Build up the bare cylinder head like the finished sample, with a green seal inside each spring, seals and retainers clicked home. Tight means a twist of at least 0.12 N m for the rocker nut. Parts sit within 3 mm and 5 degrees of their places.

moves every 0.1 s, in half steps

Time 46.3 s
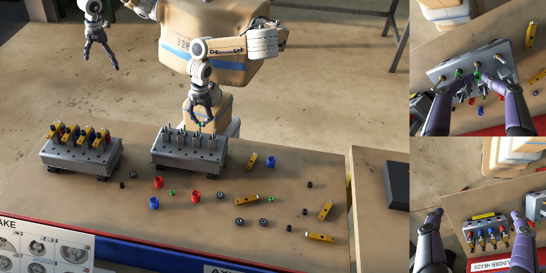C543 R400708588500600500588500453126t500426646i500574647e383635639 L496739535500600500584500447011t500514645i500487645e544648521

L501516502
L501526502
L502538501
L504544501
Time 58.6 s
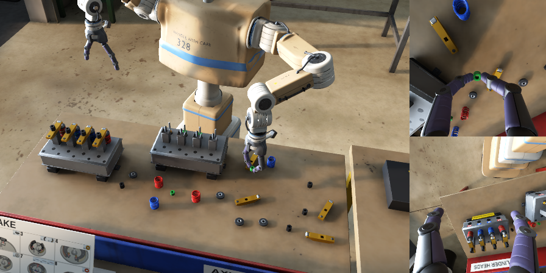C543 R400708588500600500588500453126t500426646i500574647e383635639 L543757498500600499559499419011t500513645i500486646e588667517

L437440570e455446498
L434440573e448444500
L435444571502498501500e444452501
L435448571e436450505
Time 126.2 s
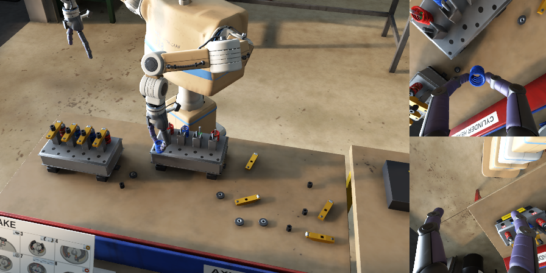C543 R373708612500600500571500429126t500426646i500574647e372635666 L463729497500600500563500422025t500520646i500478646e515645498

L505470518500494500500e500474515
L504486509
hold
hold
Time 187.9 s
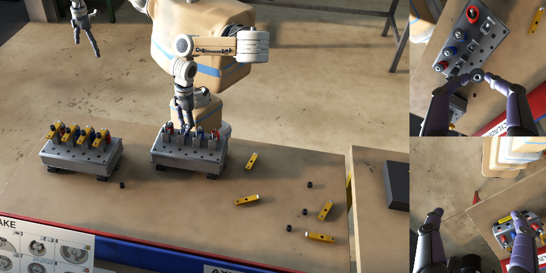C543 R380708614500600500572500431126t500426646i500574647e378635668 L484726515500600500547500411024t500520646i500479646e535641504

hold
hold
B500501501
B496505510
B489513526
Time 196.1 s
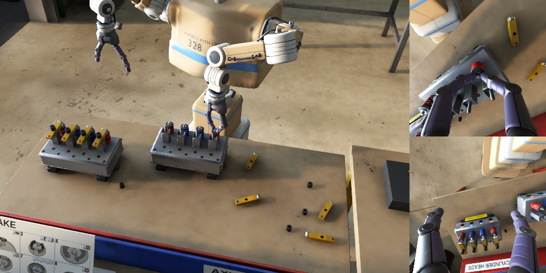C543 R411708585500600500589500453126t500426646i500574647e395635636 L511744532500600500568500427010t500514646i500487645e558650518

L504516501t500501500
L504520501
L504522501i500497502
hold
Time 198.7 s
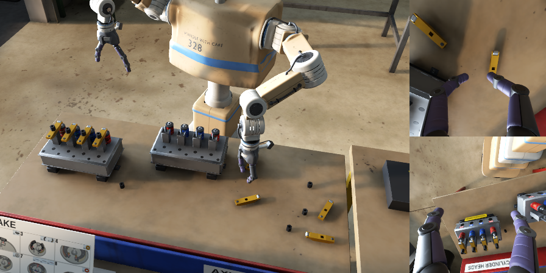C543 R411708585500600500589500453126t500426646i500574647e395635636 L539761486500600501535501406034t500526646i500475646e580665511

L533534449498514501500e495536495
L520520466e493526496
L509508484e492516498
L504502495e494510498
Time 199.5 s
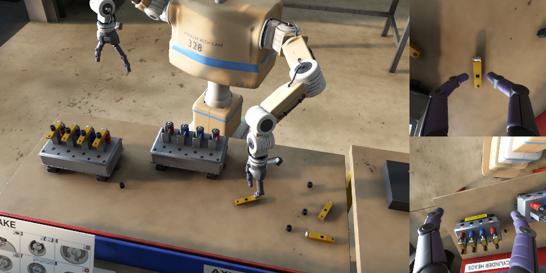C543 R411708585500600500589500453126t500426646i500574647e395635636 L544766477500600500529500404034t500526646i500475646e580671510

hold
L499496504
L498496506
hold
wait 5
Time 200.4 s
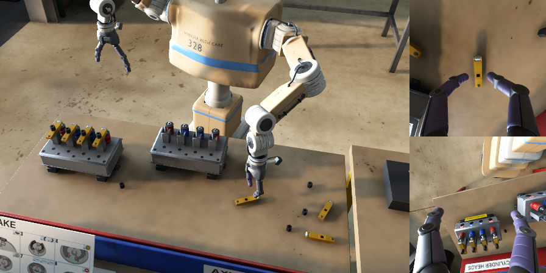C543 R411708585500600500589500453126t500426646i500574647e395635636 L543766478500600500529500404034t500526646i500475646e580671510

L499512502500502500500
L499530502
L500542500
L502544501
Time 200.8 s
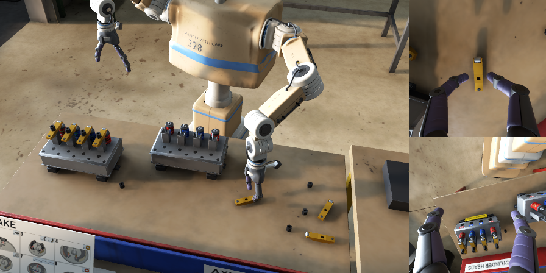C543 R411708585500600500589500453126t500426646i500574647e395635636 L543771478500600500528500404034t500526646i500475646e579675510

L501536502
L501524502
L501514502
L501506502
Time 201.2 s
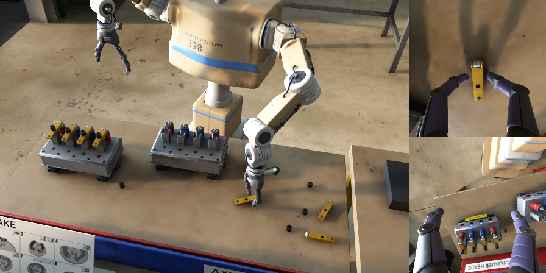C543 R411708585500600500589500453126t500426646i500574647e395635636 L543778478500600500528500404034t500526646i500475646e577679510

hold
hold
hold
Lt500495500i500504500
hold
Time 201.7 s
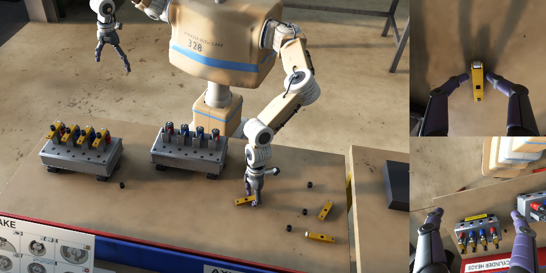C543 R411708585500600500589500453126t500426646i500574647e395635636 L543779478500600500528500404030t500523646i500476646e577679510

Lt500495500i500504500
Lt500495500i500504500
Lt500495500i500504500
Lt500495500i500504500
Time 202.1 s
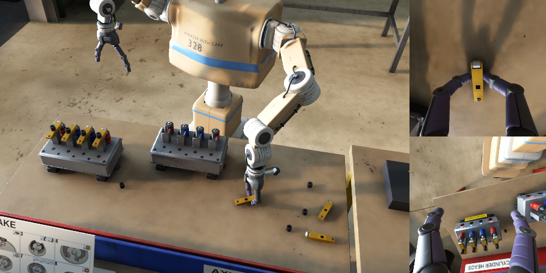C543 R411708585500600500589500453126t500426646i500574647e395635636 L543779478500600500528500404019t500517646i500481646e577679510

Lt500495500i500504500
Lt500499500i500500501
Lt500492496i500513495
Lt500484492i500525488
Lt500478488i500533481
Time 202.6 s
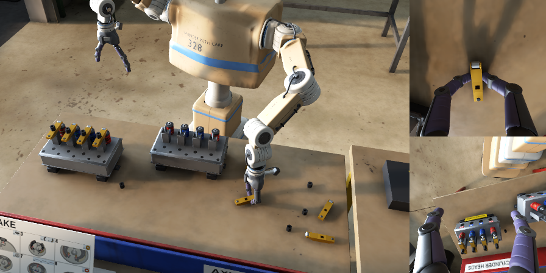C543 R411708585500600500589500453126t500426646i500574647e395635636 L543779478500600500528500404014t500514645i500483646e577679510

Lt500479489i500532483
L499490504t500479489
L499478504
L492460506500496500500
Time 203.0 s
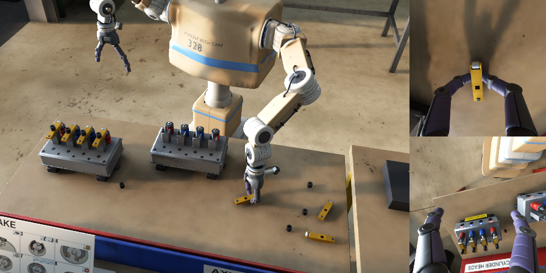C543 R411708585500600500589500453126t500426646i500574647e395635636 L543777478500600500528500404013t500514645i500483645e578678510

L480442513500488500500
L463430523500478500500
L448424529500470500500
L440424538501464498500
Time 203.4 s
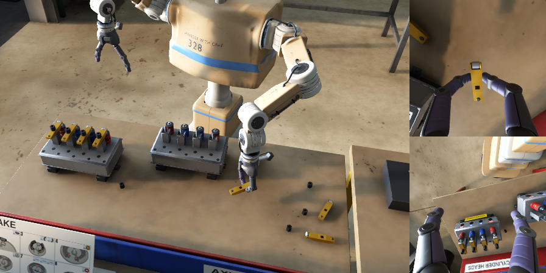C543 R411708585500600500589500453126t500426646i500574647e395635636 L536764482500600500542500409013t500514645i500483645e577671510

L437428541501464498500e457456507
L435430547502464501500e454450510
L437432549502464501500e453450514
L436434553502462501500e449448519
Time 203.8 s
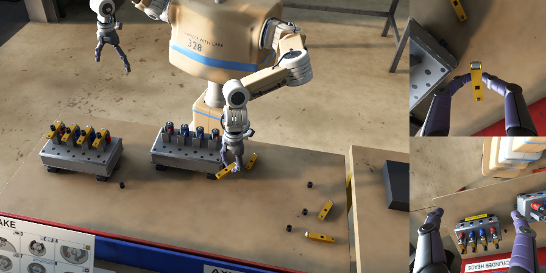C543 R411708585500600500589500453126t500426646i500574647e394635636 L522750491500600500564500423013t500514645i500483645e568661512

L439440556500464500500e451450522
L440442560500464500500e451450526
L441446565502464501500e453458527
L444452570502462501500e455462529
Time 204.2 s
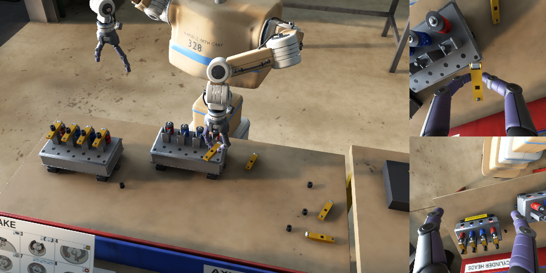C543 R411708585500600500589500453126t500426646i500574647e395635636 L509738503500600500582500443013t500514645i500483645e559651518

L448456577500462500500e457466530
L455466581500464500500e461470529
L460480585502466501500e465480524
L468494578501468502500
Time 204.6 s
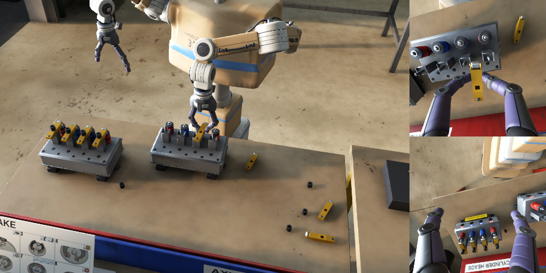C543 R411708585500600500589500453126t500426646i500574647e395635636 L498731520501600500594499466013t500514645i500483645e550644524

L479508561501474502500
L489512541502482501500
L495508519
L500502506
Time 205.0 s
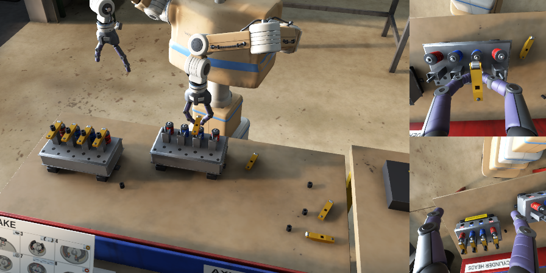C543 R411708585500600500589500453126t500426646i500574647e395635636 L495733529500600500598500479013t500514645i500483645e546646525

hold
hold
hold
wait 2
L504498499
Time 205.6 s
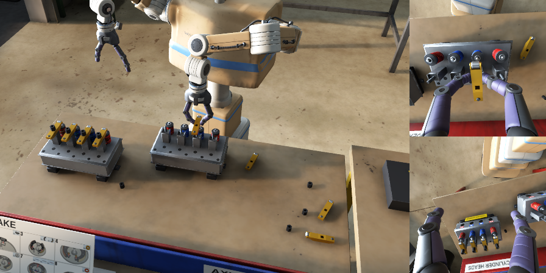C543 R411708585500600500589500453126t500426646i500574647e395635636 L495733529500600500598500479013t500514645i500483645e546646524

hold
hold
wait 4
L506498502498500501500
L506500502495502503500
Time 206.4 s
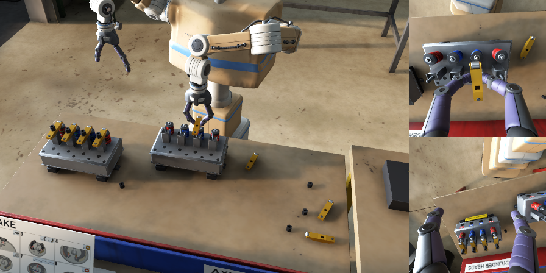C543 R411708585500600500589500453126t500426646i500574647e394635636 L495734529500600499598500479013t500514645i500483645e547646524

L506502502
L506504502498502501500
L504508501
L504512501
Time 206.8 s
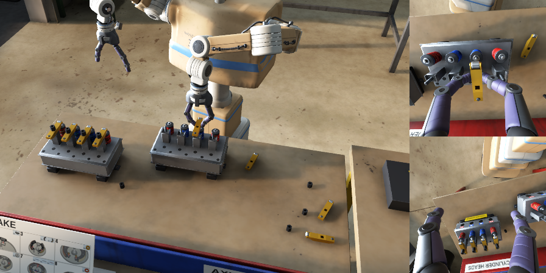C543 R411708585500600500589500453126t500426646i500574647e394635636 L496735529499600498597501477013t500514645i500483645e547647524

L504518501
L504522501
L504522501
L504522501
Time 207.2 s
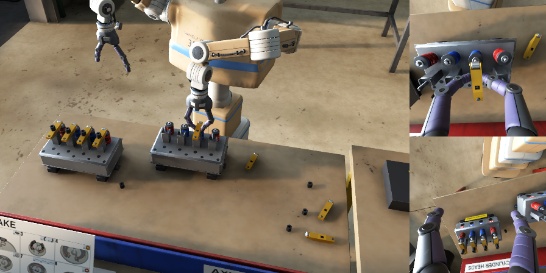C543 R411708585500600500589500453126t500426646i500574647e395635636 L496740529499600498597500477013t500514645i500483645e546650523

L504516501
L502510501
hold
hold
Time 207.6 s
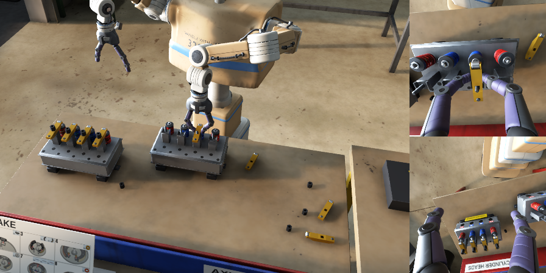C543 R411708585500600500589500453126t500426646i500574647e394635636 L496743529499600498597500477013t500513645i500483645e546652522

hold
Lt500489496i500518493
Lt500501500i500501500
Lt500502500i500498500
Lt500504500i500496500
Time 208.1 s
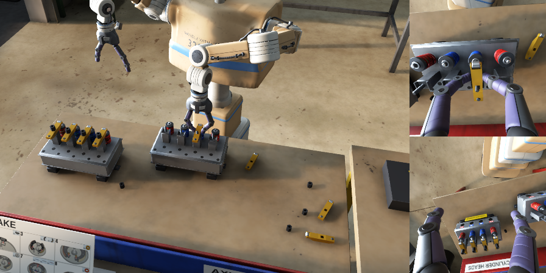C543 R411708585500600500589500453126t500426646i500574647e394635636 L496743529499600498597501477017t500516645i500482646e546651522

Lt500508500i500493500
Lt500509500i500493500
Li500496500
hold
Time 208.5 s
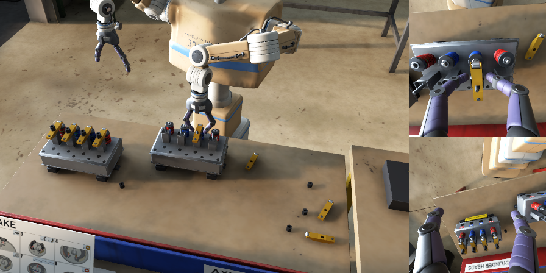C543 R411708585500600500589500453126t500426646i500574647e395635636 L496743529499600498597501477032t500524645i500475646e546651522

L504492501t500501501
L504478501
L515460500
L530446496502500499500
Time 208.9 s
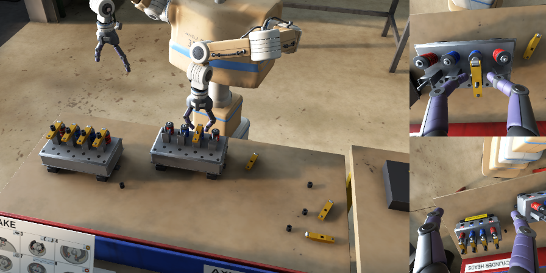C543 R411708585500600500589500453126t500426646i500574647e395635636 L496739528499600498597501477034t500526646i500475646e548649522

L558452493505504497500e555466496
L588474489502512499500
L606498490501518498500
L612518491501520498500
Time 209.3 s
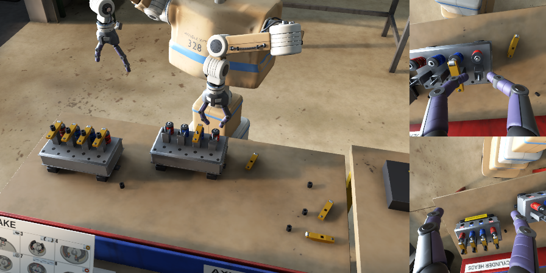C543 R411708585500600500589500453126t500426646i500574647e395635636 L510733526499600499596500472034t500526646i500475646e563644520

L607536496501520498500
L601548501500520500500
L595558503500518500500e576536486
L587566507501512498500
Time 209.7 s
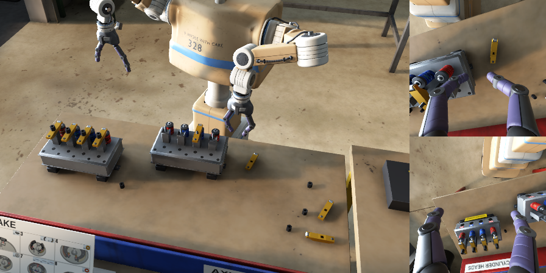C543 R411708585500600500589500453126t500426646i500574647e395635636 L534743525499600499590501457034t500526646i500475646e582651516

L578576509501508498500
L564582509
L547580509
L531566506
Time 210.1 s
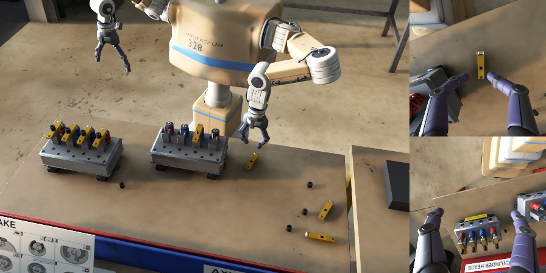C543 R411708585500600500589500453126t500426646i500574647e394635636 L547758527500600500589500454034t500526646i500475646e591663513

L517544505
L506520502
L501506502
hold
